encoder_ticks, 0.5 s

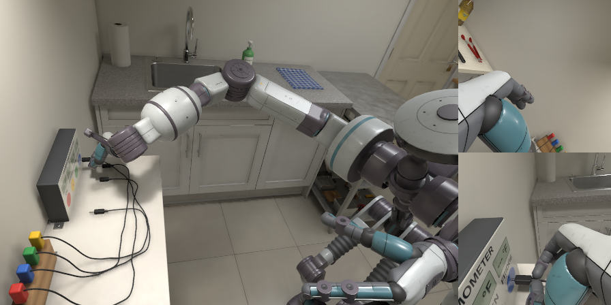R joints -27 128 49 78 62 -87 158, 886 -643 951, 52 -29 -80, -49 -87 -1, 0, tips 24 44 133, 27 68 136, 9 54 90. L joints 98 36 -22 135 41 -89 122, 685 85 1252, 51 -84 -21, -85 -53 5, 119, tips 21 14 152, 30 -130 154, 6 -130 154. Torso joints 285. Base. Camera 987 185 1612, -51 -62 -60, -83 54 14
1740,3510,2607,2933,2751,1055,3844,0,24,44,133,27,68,136,9,54,90,3159,2457,1798,3583,2515,1033,3441,119,21,14,152,30,-130,154,6,-130,154,285,0,0,2048

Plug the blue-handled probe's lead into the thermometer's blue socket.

1725,3525,2610,2900,2758,1068,3832,0,29,71,117,33,43,118,9,54,83,3158,2456,1796,3579,2513,1035,3439,119,21,13,152,30,-130,154,6,-130,154,285,0,0,2048
